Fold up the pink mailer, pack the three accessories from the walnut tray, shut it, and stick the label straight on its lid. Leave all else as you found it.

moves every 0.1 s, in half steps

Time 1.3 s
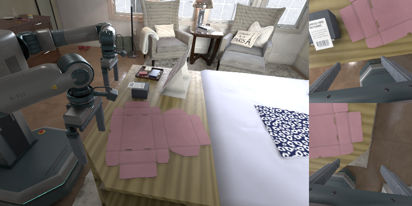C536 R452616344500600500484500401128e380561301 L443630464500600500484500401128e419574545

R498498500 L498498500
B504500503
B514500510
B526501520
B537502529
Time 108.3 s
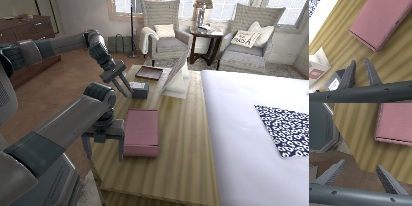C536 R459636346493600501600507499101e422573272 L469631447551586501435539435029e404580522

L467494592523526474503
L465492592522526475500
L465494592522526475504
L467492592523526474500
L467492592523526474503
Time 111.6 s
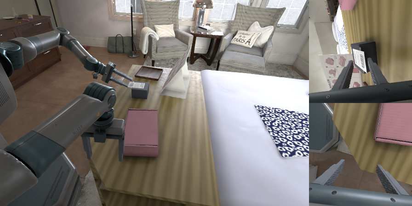C536 R459636346493600501600507499101e422572272 L465641494590542491458591504045e342588552

L501498498500500500460
L501498498500500500460
L498498499500500500472
L498496499
R512494514501500496483 L498484499
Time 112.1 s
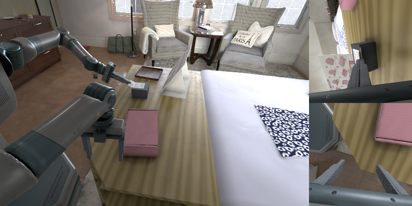C536 R459636346493600501600507499101e422572272 L466641494590542491458591504000e342588552

R541486544500500492500 L498460499
R564480572500500487471 L495432494
R574476586498500485500 L493406489
R576476586498500485484 L496410465
R576476584501500484500e533482596 L505438428500498500500e560492489
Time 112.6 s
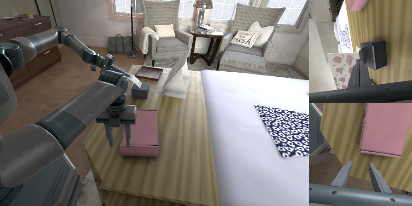C536 R472632361501600500600499499050e429570287 L465627492590542491458591504000e340585552

R578476585501500484483e529482597 L515472396
R578476585501500484500e526482600 L522490381
R578476587501500484483 L523498379501496498500
R578474587499500483500 L521500379
R578474587499500483483 L521502379500496500500
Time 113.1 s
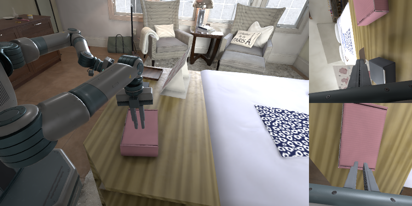C536 R490627381512599500599488499016e435566310 L470624467591542493458591503000e368587545

R578474587499500483500 L521502379
R562480570500500485500 L521500379500498500500e639514415
R534488538501500490500 L520500381500498500500e632514405
R512494510 L521500379500496500500e628510397
L521500379
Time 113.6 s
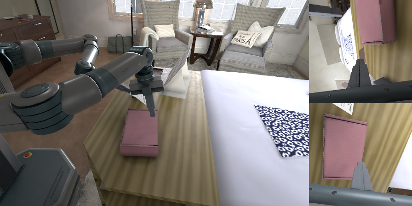C536 R502624394520598499598480499000e436565328 L475625440590542495458591502000e399591526

L521502379
L522502381503498499500
L522502381501496498500
R498498499 L521500379e578508376
L520502381500496500500
